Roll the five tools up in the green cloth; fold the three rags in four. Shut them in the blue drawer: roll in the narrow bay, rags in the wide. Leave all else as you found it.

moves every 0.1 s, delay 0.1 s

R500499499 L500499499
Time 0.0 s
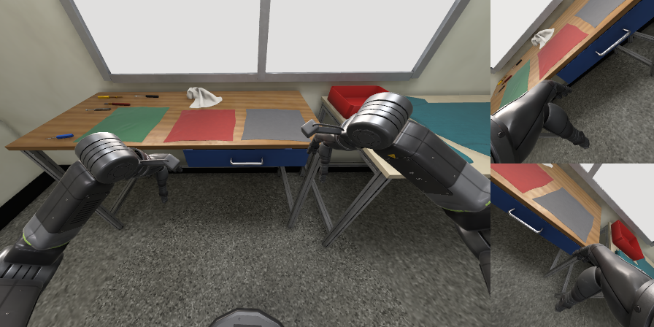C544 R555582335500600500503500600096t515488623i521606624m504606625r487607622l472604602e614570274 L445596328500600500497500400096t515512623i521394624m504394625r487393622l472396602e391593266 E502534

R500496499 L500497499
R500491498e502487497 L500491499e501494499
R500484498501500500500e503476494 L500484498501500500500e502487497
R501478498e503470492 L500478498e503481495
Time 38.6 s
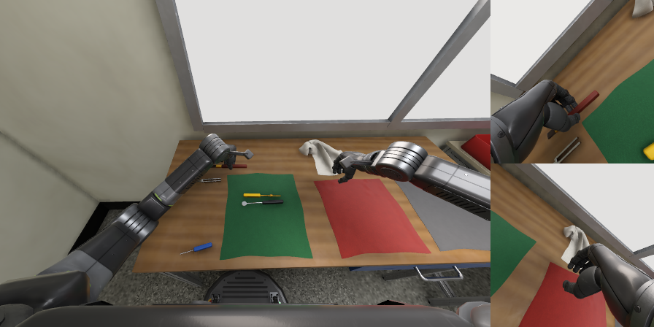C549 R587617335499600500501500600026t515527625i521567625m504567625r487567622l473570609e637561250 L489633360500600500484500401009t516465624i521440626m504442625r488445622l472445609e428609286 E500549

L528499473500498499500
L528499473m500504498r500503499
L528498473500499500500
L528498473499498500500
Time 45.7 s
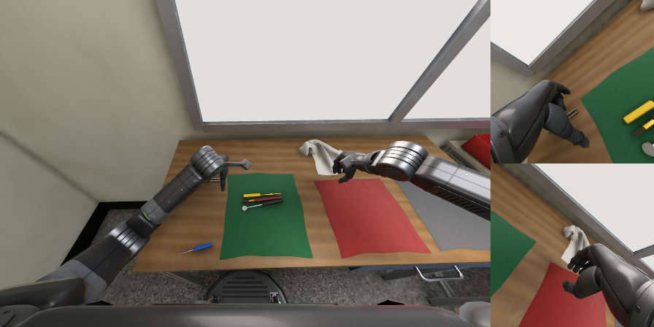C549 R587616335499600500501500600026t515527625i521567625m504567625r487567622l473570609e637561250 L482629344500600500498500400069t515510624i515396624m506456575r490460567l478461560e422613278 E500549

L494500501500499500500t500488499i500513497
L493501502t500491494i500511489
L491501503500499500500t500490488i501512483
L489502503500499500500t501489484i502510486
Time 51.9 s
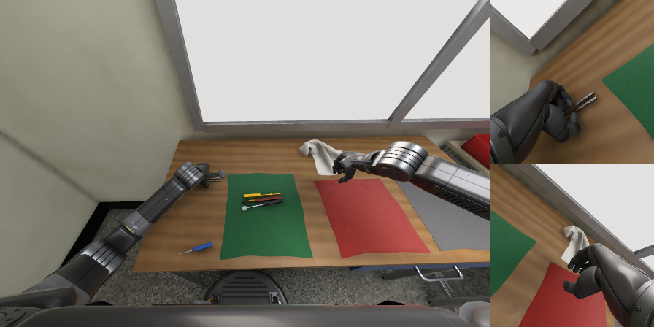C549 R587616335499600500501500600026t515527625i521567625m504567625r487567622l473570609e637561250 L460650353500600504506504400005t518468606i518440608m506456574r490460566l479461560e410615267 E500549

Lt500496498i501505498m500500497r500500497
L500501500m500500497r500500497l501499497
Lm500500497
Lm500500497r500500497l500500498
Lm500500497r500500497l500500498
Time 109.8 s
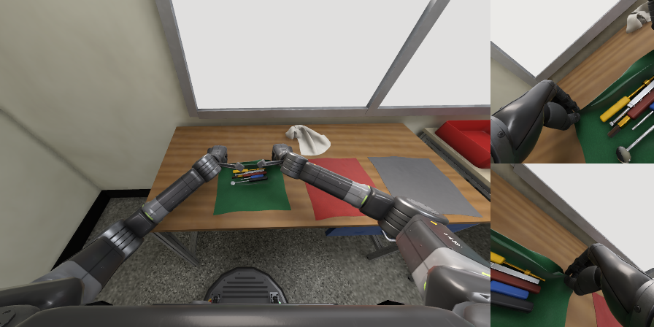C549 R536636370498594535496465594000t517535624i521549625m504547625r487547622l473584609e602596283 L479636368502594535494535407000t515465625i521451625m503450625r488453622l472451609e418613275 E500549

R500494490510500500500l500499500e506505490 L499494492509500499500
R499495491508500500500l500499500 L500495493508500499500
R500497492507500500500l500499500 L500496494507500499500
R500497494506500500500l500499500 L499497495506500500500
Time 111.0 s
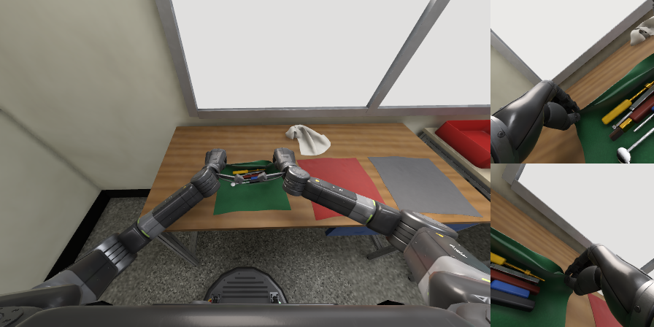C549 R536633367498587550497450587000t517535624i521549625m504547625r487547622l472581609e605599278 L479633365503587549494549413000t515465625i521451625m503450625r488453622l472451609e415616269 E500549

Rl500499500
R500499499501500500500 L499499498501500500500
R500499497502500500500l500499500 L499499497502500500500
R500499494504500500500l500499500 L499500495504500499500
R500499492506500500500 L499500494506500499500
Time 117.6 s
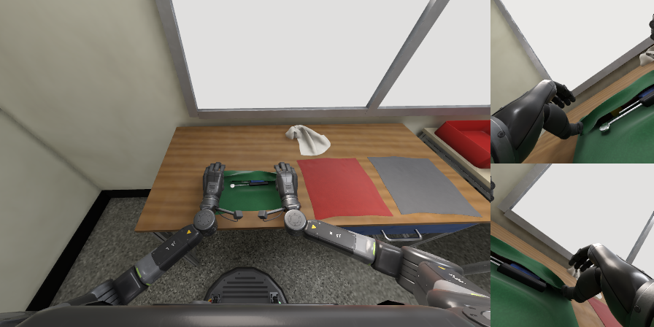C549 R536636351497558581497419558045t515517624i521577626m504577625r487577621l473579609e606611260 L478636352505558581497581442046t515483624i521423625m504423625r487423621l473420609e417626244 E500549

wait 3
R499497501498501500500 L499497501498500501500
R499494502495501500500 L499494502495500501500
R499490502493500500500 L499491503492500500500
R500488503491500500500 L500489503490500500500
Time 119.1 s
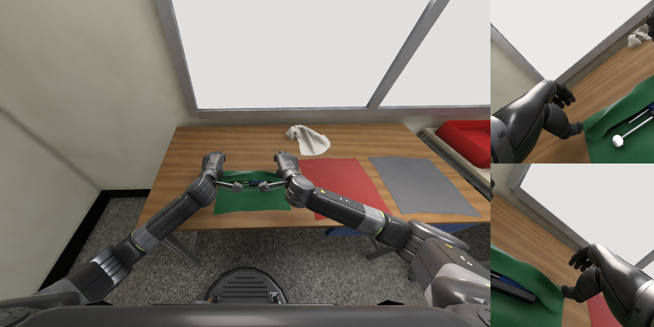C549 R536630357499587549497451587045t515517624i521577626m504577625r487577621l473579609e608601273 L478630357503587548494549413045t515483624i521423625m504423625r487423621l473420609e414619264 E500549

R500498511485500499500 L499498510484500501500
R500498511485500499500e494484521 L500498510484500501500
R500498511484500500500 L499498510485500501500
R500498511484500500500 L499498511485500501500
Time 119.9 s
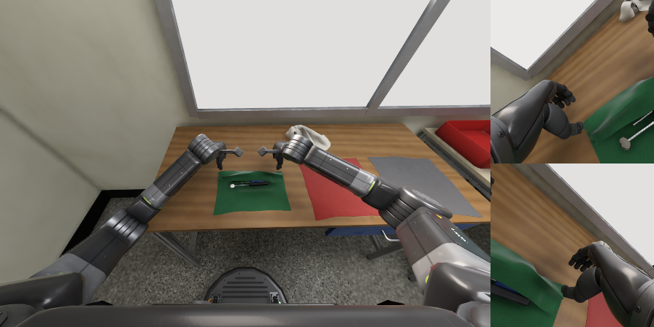C549 R537630365500600505497495600045t515517624i521577626m504577625r487577621l473579609e600590289 L477630364500600505493505400045t515483624i521423625m504423625r487423621l473420609e422608284 E500549

R500498505492500500500 L499499505492500501500
R500498503494500500500 L500499503495500501500
hold
hold
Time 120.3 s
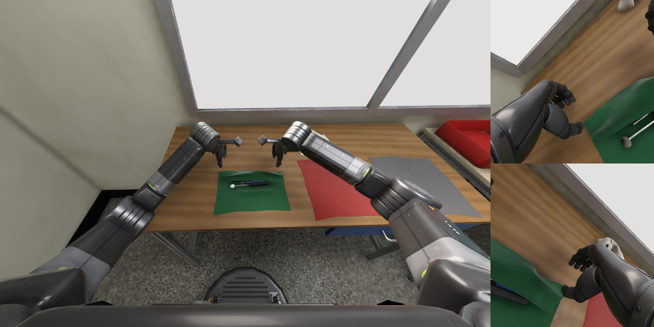C549 R537630367500600491497509600045t515517624i521577626m504577625r487577621l473579609e596588293 L477630366499600491493491401045t515483624i521423625m504423625r487423621l473420609e426604290 E500549

hold
hold
hold
R500500499
L499499499
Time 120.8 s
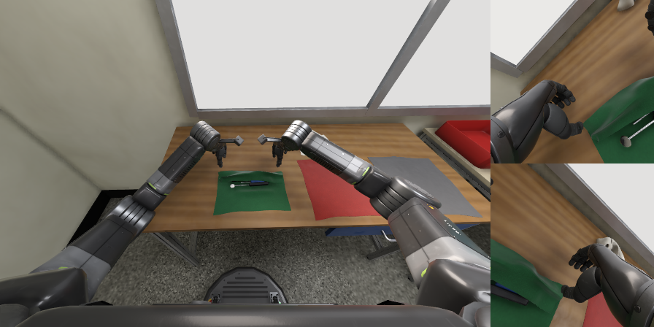C549 R537630367500600491497509600045t515517624i521577626m504577625r487577621l473579609e597588293 L477630366499600491493491401045t515483624i521423625m504423625r487423621l473420609e425604290 E500549

R500499499500500499500
hold
hold
R499500499498500500500t500502500i500497500m500498500r500498500l500499500 L500500499498500500500t500497500i500502500m500503500r500502500l500503500
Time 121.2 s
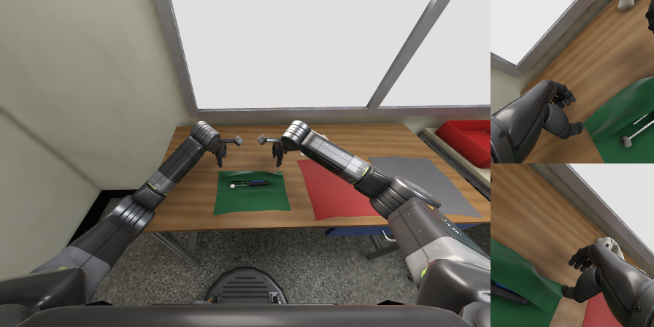C549 R537630367501600491497509600045t515517624i521577626m504577625r487577621l473579609e596588293 L477630366499600491493491401045t515483624i521423625m504423625r487423621l473420609e425604290 E500549

R499501499496500500500t500506499m500499500l500498500 L500500499496500500500t500495500i500501500m500501500
R499501499494500500500t500502500m500499500l500499500 L501501500493500500500t501488498i500505499m500503499r500502500
R499502499492500500500t500506499i500497499m500499500r500499500l500499500 L501503500491499500500t500498500i500501500m500501500
R500503500489500500500t500499501i499500500 L501503500489499501500t500503500i500501500
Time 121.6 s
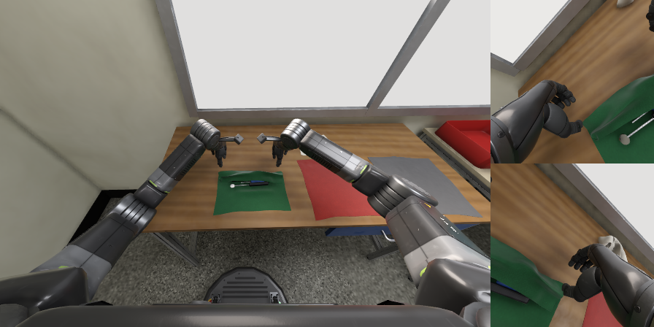C549 R537631367500599486497514599039t515521624i521574626m504576625r487576621l473578609e595587295 L477631366499599485493485401038t515478624i521425625m504425625r487424621l473423609e427603291 E500549

R500504500487500500500i500501500 L500504500488500501500i500499501
R499504499487500499500 L501504500487500500500
R499504499487500499500t500499500 L501505499487499501500
R499504499487501500500 L501504500487499501500
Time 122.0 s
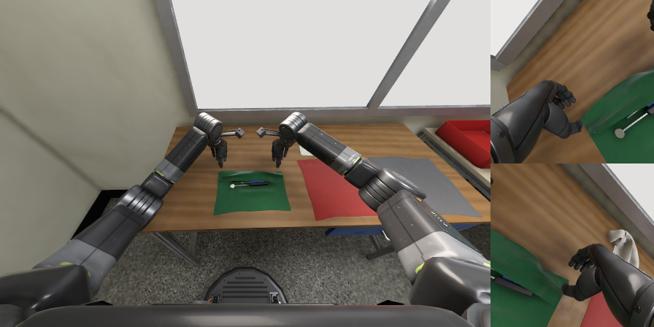C549 R537633366501595468497532595040t515520625i521574625m504575625r487575621l473577609e589585298 L477633366499595468494468406040t515480624i521425625m504426625r487425621l473423609e432599296 E500549

R499506499487501500500 L501504500487499501500
R499507500487500499500 L501507500486500501500
R500509500487500499500 L501510500487500501500
R500512500488500500500 L500512500489500500500
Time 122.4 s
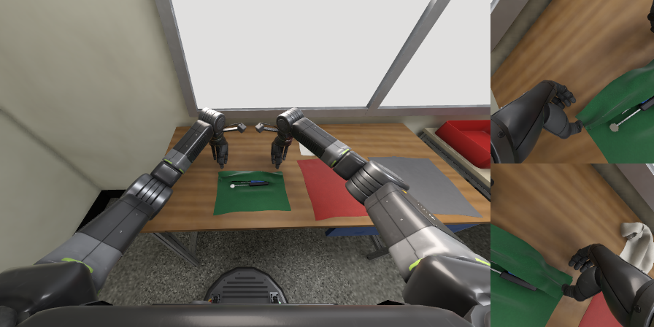C549 R536636365501587450498550586040t515520624i521574625m504575625r487575621l473577609e581583303 L478636365498586449496449414040t515481624i521425626m504426625r487425621l473423609e439593301 E500549

R500513499491500500500 L500512500491500500500
R499510499493500500500 L499510499493500500500
R499507499496500499500 L500507499496500501500
R500503499498500499500 L500503499498500501500
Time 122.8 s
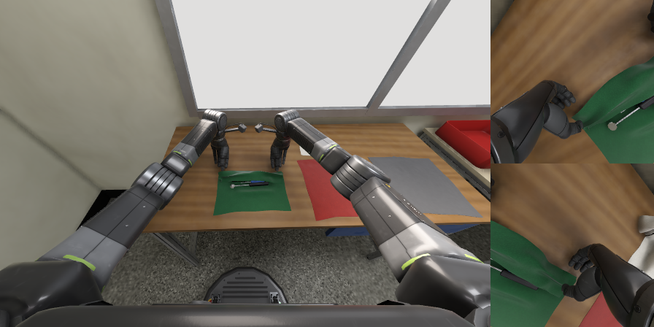C550 R536641365501577436498564577040t515520624i521574625m504575625r487575621l473577609e570581306 L478641365498577436496436423040t515481624i521425626m504426625r487425621l473423609e448586305 E500549

hold
hold
hold
R500499497m500500501 L499499497m499500500
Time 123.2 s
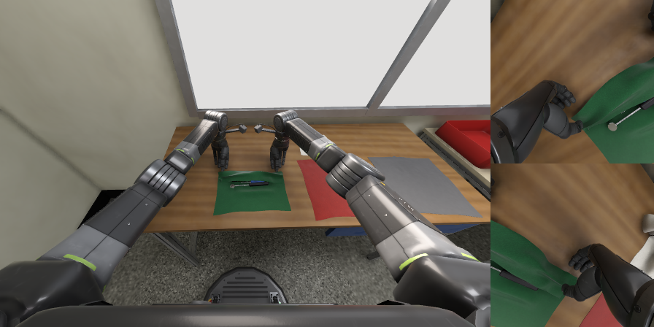C549 R536642365501577436498564577040t515520624i521574625m504574625r487575621l473577609e570581306 L478642365497576435496435424040t515481624i521425626m504426625r487425621l473423609e449585305 E500549

R500499496 L499499496
R500499494 L499499494
R500499492 L499499492
R500498492 L499499491
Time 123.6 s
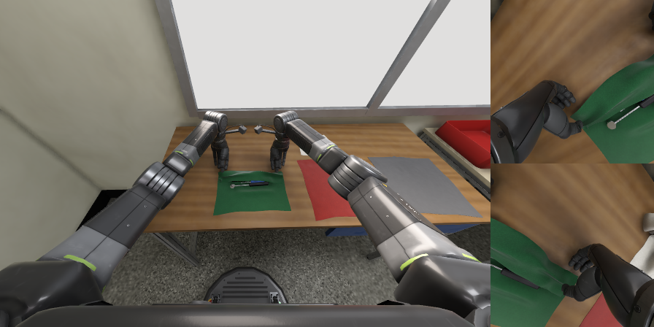C549 R537642364501577436498564577040t515520624i521574625m504574626r487575621l473577609e571582306 L478642364497576435496435424040t515481624i521425626m503426625r487425621l473423609e447587304 E500549

R500498492 L500498491m501500500
R500499492 L500499492501500499500
R500499492 L499499493
R500498494 L499499493
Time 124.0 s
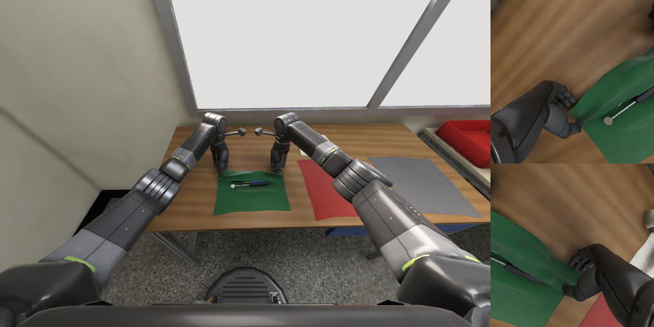C549 R537642361501577436498564577040t515520624i521574625m504574626r487575621l473577609e574584304 L478642361497577436496436423040t515481624i521425626m504426625r487425621l473423609e444591302 E500549

R500498496 L500498495
R500499497
hold
hold
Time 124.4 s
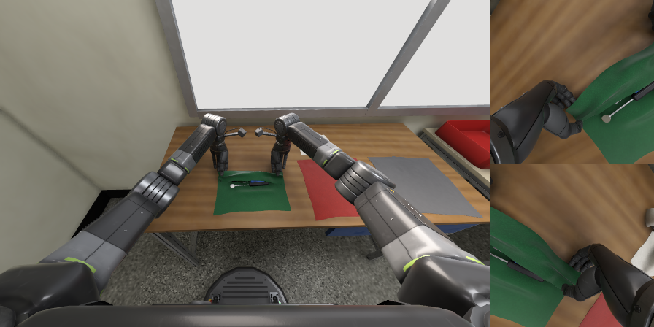C549 R537642359501577436498564577040t515520624i521574625m504574626r487575621l473577609e576585303 L478642359497577436496436423040t515481624i521425626m504426625r487425621l473423609e443593301 E500549

hold
hold
hold
R499498499
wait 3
R499499498503500500500e506499499 L499499498
R499499497506500500500
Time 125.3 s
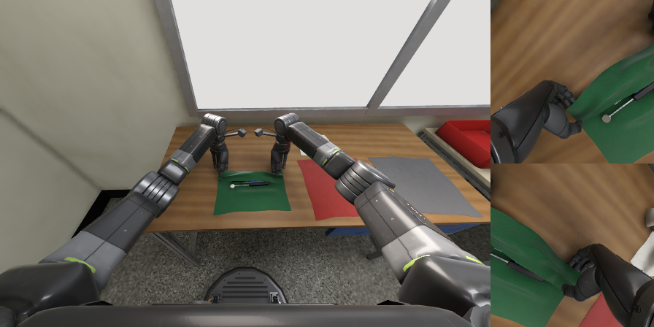C549 R537642359501577436498564577040t515520624i521574625m504574626r487575621l473577609e576585303 L478642359497577436496436423040t515481624i521425626m504426625r487425621l473423609e443593301 E500549

R500499496509500500500 L500499497
R501500496511500500500 L500499496
R501500496512500500500
R500501495513500501500 L499499497
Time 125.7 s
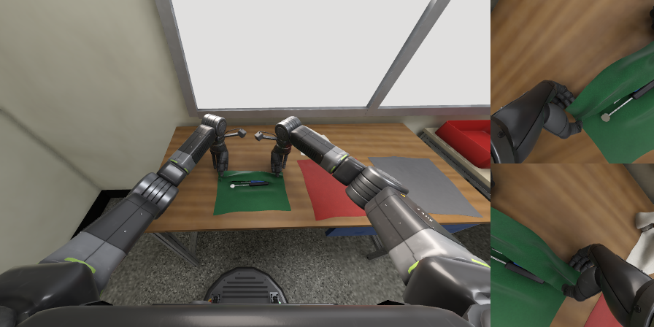C549 R537642359502585448498552585040t515520624i521574625m504574626r487575621l473577609e583586300 L478642359497577436496436423040t515481624i521425626m504426625r487425621l473423609e442593301 E500549

R499500495513500501500 L500499497
R500500495512500500500 L500499496
R500500496512500500500
R500501496512500500500 L499499497
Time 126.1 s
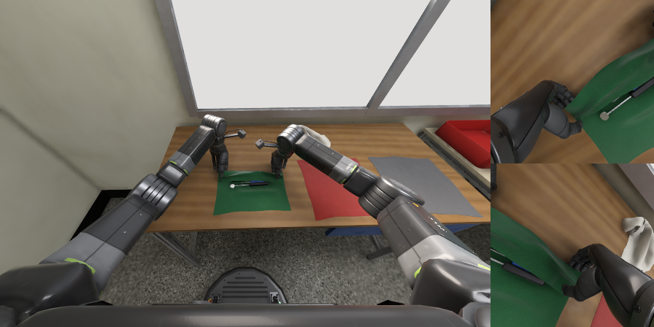C549 R537643358501594467498533594040t515520624i521574625m504574626r487575621l473577609e592590294 L478642358497577436496436423040t515481624i521425626m504426625r487425621l473423609e441594300 E500549

R499501495512500500500 L500498497e496498501
R499501495512500501500 L500499497e494497502
R500501496510500501500 L499499498e495497502
R500500497507500500500 L499499498500499500500e497497501
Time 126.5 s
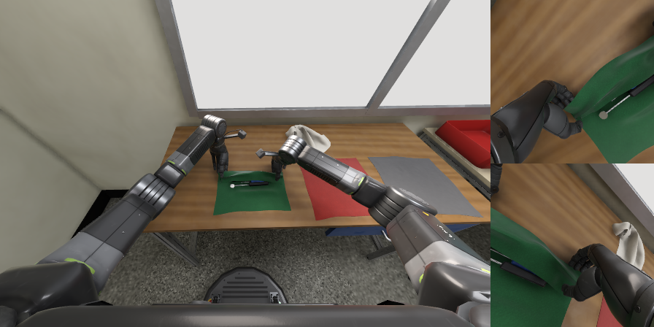C549 R536644357500598482498518598040t515520624i521574625m504574626r487575621l473577609e596593290 L478642357497577436496436423040t515481624i521425626m504426625r487425621l473423609e440594300 E500549

R499499498
R499499499501500500500
hold
hold
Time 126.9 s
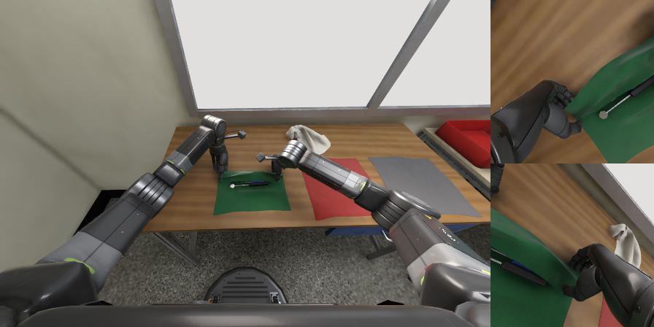C549 R537644357500599486498514599040t515520624i521574625m504574626r487575621l473577609e598594288 L478642357498577436497436423040t515481624i521425626m504426625r487425621l473423609e439593301 E500549

Rt500503500i500497500m500496500r500498500l500498500 Lt500498500i500503500m500503500r500502500l500504500
Rt500505500i500495500m500494500r500495500l500496500 Lt500496501i500506500m500505500r500505500l500506500
Rt500505500i500495500m500494499 Lm500505500l500506500
Rt500505500i500495500m500494499r500496500l500496500 Lt500496500i500506500m500505500r500505500l500505500
Rt500504500i500495500m500494500r500496500l500496500 Lt500495500i500506500m500505500r500505500l500505500
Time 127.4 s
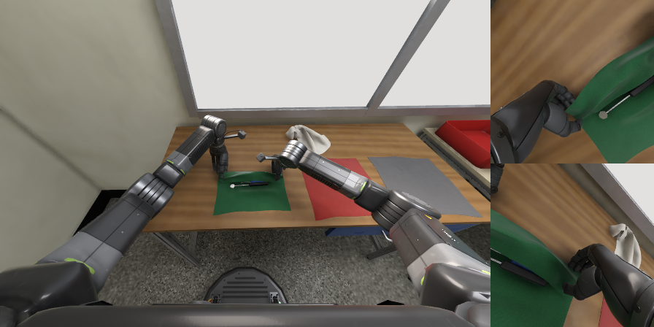C549 R537644357500599486498514599029t515524624i521570625m504568625r487571621l473574609e598594288 L478642357498577436497436423031t515477625i521431626m504431625r487429621l472429609e439593301 E500549

Rt500504500i500495500r500496500l500496500 Lt500494500i500506500m500505500l500505500
Rt500505500i500495500m500495500r500496500l500495500 Li500506500m500505500r500505500l500505500
Rt500505500i500495500m500494500r500496500l500495500 Lt500495500i500506500m500505500r500505500l500505500
Rt500505500i500495500m500494500r500496500l500495500 Lt500495500i500506500m500505500l500504500
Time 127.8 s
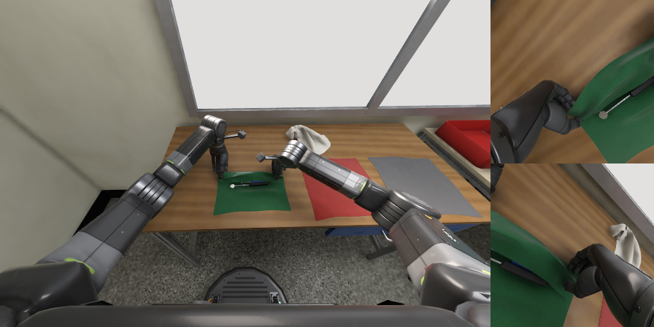C549 R537644357500599486498514599020t515529625i521564625m504563626r487566621l472569609e598594288 L478642357498577436497436423020t515472625i521437626m504436625r487434621l472435609e439593301 E500549

Rt500505500i500495500m500495500r500496500l500494500 Lt500494500i500506500m500505500r500505500l500504500
Rt500505500i500495500m500494500r500496500l500494500 Lt500494500i500506500m500505500r500505500l500504500
Rt500505500i500494500m500494500r500496500l500494500 Lt500494500i500507500m500505500r500505500l500504500
Rt500505500i500494500m500494500r500496500l500494500 Lt500494500i500507499m500505500r500505500l500505500
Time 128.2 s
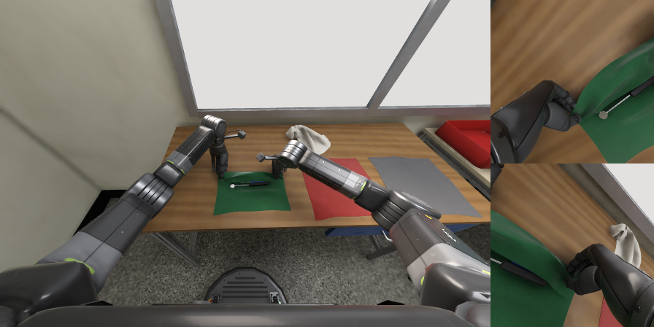C549 R537644357500599486498514599005t515536625i521557626m504554626r487561621l472561610e598594288 L478642357498577436497436423005t515465625i521445626m504443626r487441621l472441609e439593301 E500549

Rt500505500i500494500m500494500r500496500l500494500 Lt500494500i500507498m500505500r500505500l500505500
Rt500505499i500494499m500495499r500495500l500494500 Lt500493500m500505500r500505500l501505500
Rt500507499i500493498r500495500l501494500 Lt500492499m500506499r500505500l501505500
Rt500508499r500495500l501495500 Lt500493498i499504499m500501499r500506500l500505500
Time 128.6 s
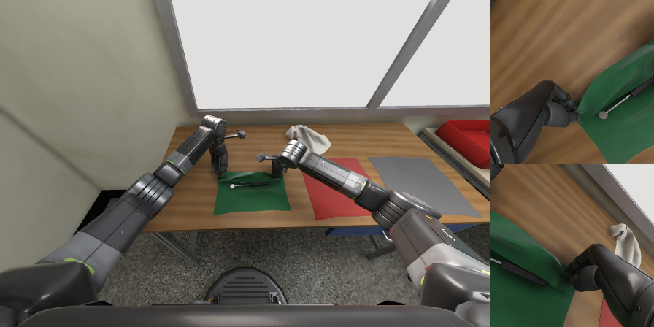C549 R537644357500599486498514599000t515538625i521552626m504549626r487556621l472554610e598594288 L478642357498577436497436423000t515462626i521448626m504449626r487447622l472446609e439593301 E500549

Rt501510497i499494498m501496498r500492500 Lt501485494i499509497m500503498r500505500
Rt501518493i498489496m501494497r500494500 Lt502477490i498514495m500505497l500502500
Rt502525489i497485494m501492496 Lt503475489i498515494m500506497
Ri498485494
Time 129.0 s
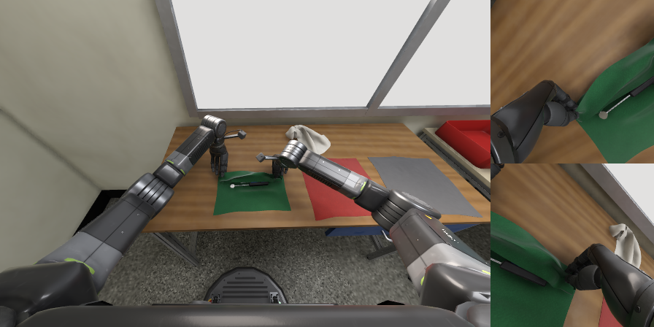C549 R537644357500599486498514599000t515539625i522552626m504549626r487548622l473549610e598594288 L478642357498577436497436423000t514459625i521449626m504450625r487453622l472451609e439593301 E500549

hold
hold
hold
hold
hold
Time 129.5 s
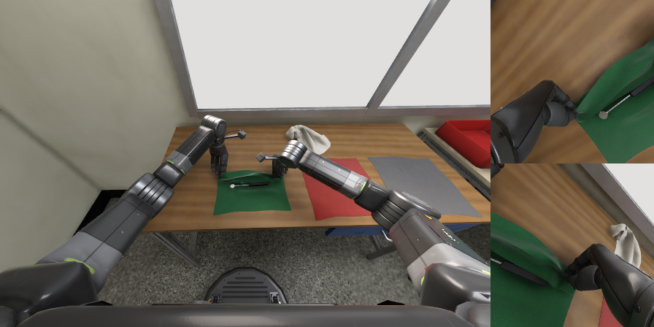C549 R537644357500599486498514599000t515539625i522551626m504548626r487547621l473549610e598594288 L478642357498577436497436423000t513458625i519449626m504450625r487453622l472451609e439593301 E500549

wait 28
R499498498501500500500 L499497497502500500500
R499496497502500500500 L499496496504500500500e489503497
R499494495503500500500 L499495495507500500500e483504496
R500493495504500500500 L499494494509500500500e481505493
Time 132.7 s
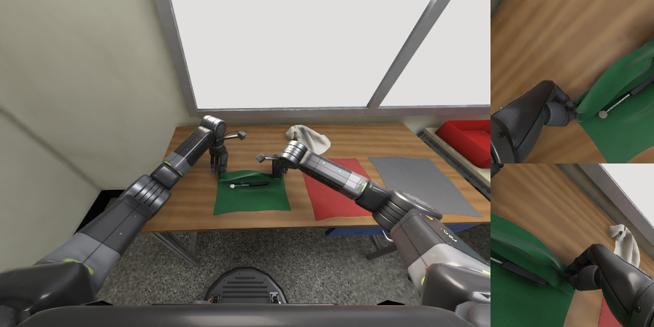C549 R536643356500599489498511599000t515539625i522551626m504548626r487547621l473549610e599594287 L478641356498580441497441420000t513458625i519449626m504450625r487453622l472451609e435594299 E500549

R500492494505500500500 L499493491511500499500e480509489
R500491493506500500500 L499492490513500499500e480511487
R499491492506500500500 L500492489514500499500
R500491492506500500500 L500493490514500500500
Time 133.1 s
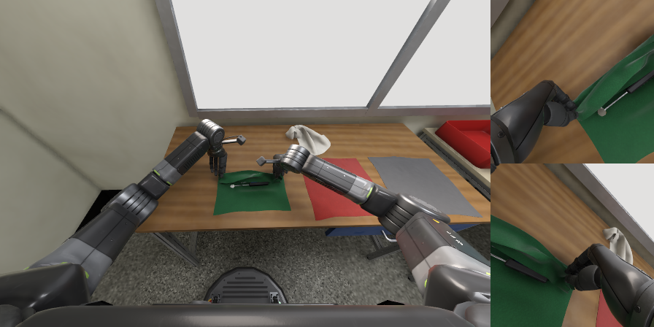C549 R536640354500600497498503600000t515539625i522551626m504548626r487547621l473549610e602594285 L478638353498590457496457410000t513459625i519449626m504450625r487453622l472451609e426599294 E500549

R500492492507500500500 L499494489513501500500
R499493491507500500500 L499495489513501499500
R499495490508500501500 L499496489514500499500
R499496490508500501500 L500497488514500499500
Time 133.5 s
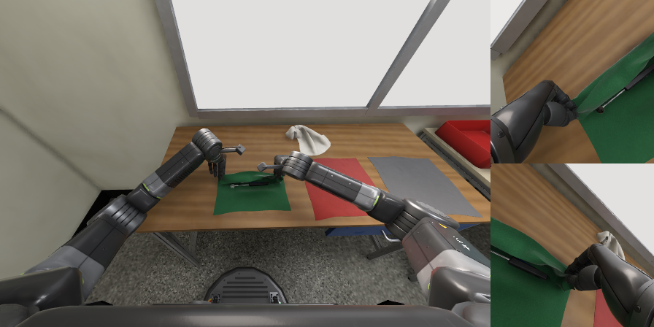C549 R536637352500600506498494600000t515539625i522551626m504548626r487547621l473549610e604595283 L477637350498596473495473404000t513459625i519450625m504450625r487453622l472451609e420602289 E500549

R500498490508500500500 L500498488514500499500e489513481
R500499490509500500500 L500500488514500499500
R500501489509500500500e507503490 L499501488513500500500
R500501489508500500500 L499501488513500500500
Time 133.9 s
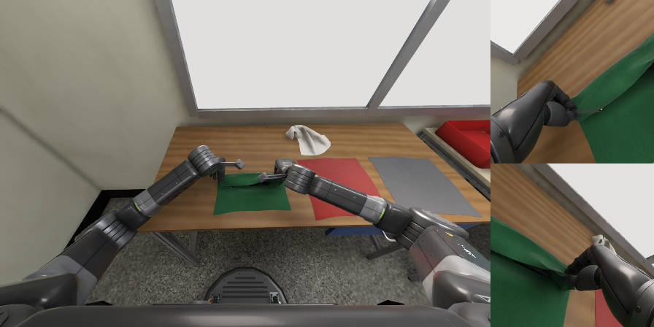C549 R536637348499598519498481598000t515539625i522551626m504548626r487547621l473549610e607597278 L478637346500600494495494400000t513459625i519450625m504450625r487453622l472451609e415607281 E500549

R500502489508500500500 L499502488514500499500
R499502489509500500500 L500502487514500499500
R499502489509500500500 L500503487514500499500
R500502489508500500500 L500503487514500499500
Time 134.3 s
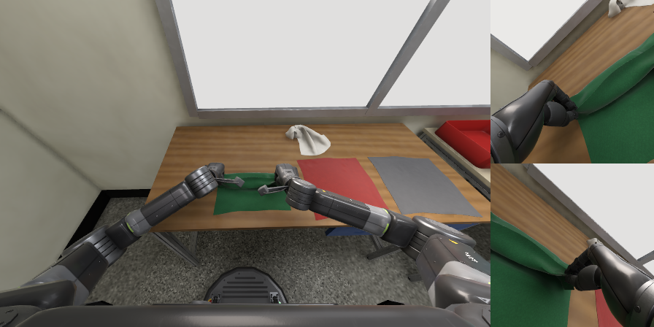C549 R536638344499595532498468595000t515539625i522551626m504548626r487547621l473549610e610600272 L478638342501599517495517402000t513459625i519450625m504451625r487453622l472451609e409612270 E500549

R500502490507500500500 L499502489512500499500
R499501492506500500500 L500502491510500500500
R499501494505500500500 L500501494508500500500
R500501496504500500500 L500501495505500500500
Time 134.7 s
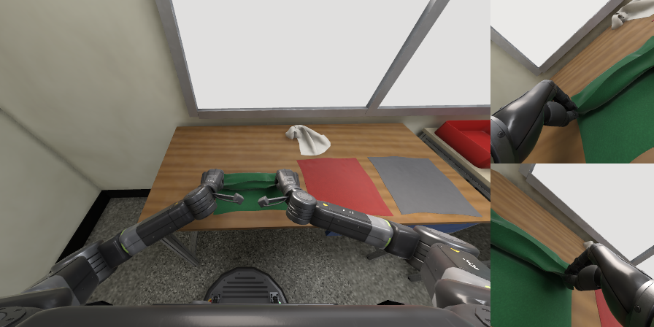C549 R536638341499592540498460592000t515539625i522551626m504548626r487547621l473549610e611601269 L478638339501595531495531405000t513459625i519450625m504451625r487453622l472451609e407614265 E500549

L500500497503500500500
L500500499
hold
hold
hold
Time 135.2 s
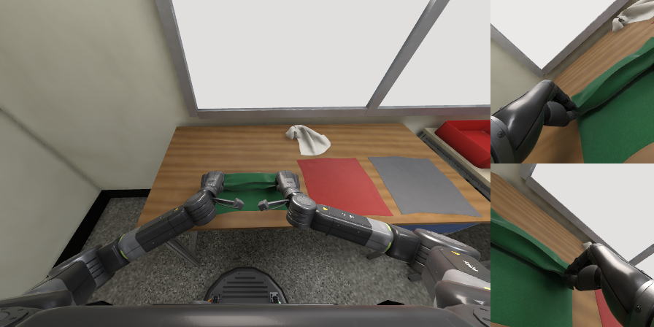C549 R536639340499591542498458591000t515539625i522551626m504548626r487547621l473549610e611602267 L478639338501594534495534406000t513459625i519450625m504451625r487453622l472451609e406615262 E500549

hold
L500499501
R500500501
hold
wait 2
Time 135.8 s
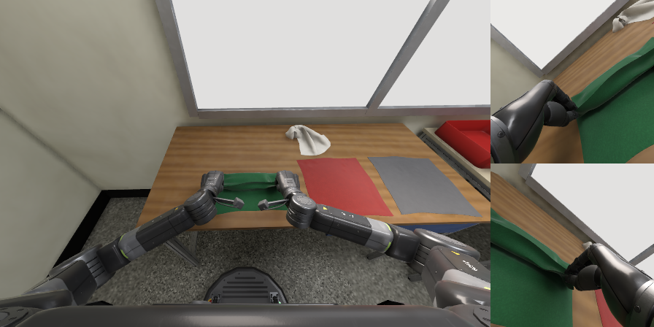C549 R536639341499591542498458591000t515539625i522551626m504548626r487547621l473549610e611602267 L478639338501594534495534406000t513459625i519450625m504451625r487453622l472451609e406615262 E500549

hold
R500499498 L499500498
R500500496499500500500 L499500497499500499500
R500500495498500500500 L499501495498500499500
R500500494497500500500 L500501494498500500500
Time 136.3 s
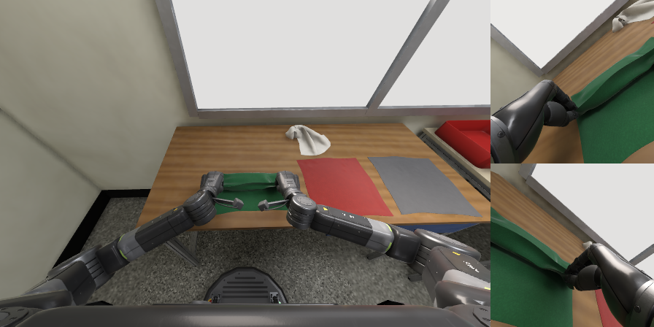C549 R536639340499591542498458591000t515539625i522551626m504548626r487547621l473549610e611602267 L477639337502594533496534406000t513459625i519450625m504451625r487453622l472451609e406615262 E500549

R500501492496500500500 L500501492498500500500
R500502490496500500500 L500501491497500500500
R500501490496500500500 L499502490497500500500
R500502490495500500500 L499502490497500500500
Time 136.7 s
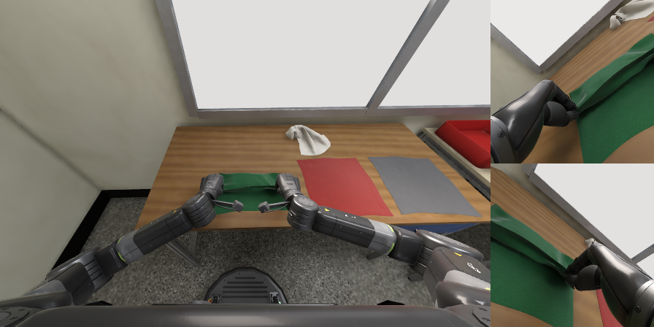C549 R536640336499593537498463593000t515539625i522551626m504548626r487547621l473549610e612602267 L477640334502595530496530405000t513459625i519450625m504451625r487453622l472451609e406615261 E500549

R500503493494500500500 L499503491495500500500
R500503495492500500500 L499504494494500500500e499497504
R500503498491500500500 L499505498493500501500
R500503501490500500500 L499506501491500501500
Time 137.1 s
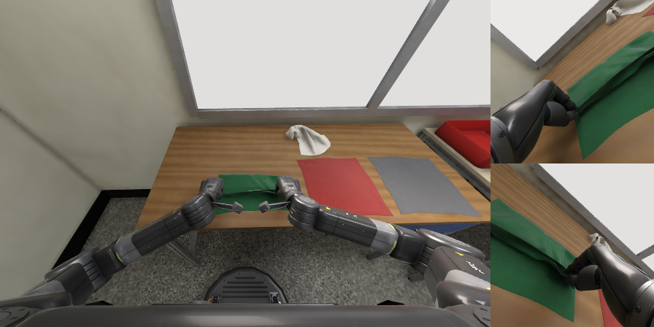C549 R536642333499596527498473596000t515539625i522551626m504548626r487547621l473549610e612602267 L477642330502597523496523403000t513459625i519450625m504451625r487453622l472451609e405615261 E500549

R500504503490500500500e499493511 L499505503490500500500
R501504504490500500500 L500504505491500500500
R501503505491500499500 L500504507493500500500
R500502507493500499500 L499503509495500500500
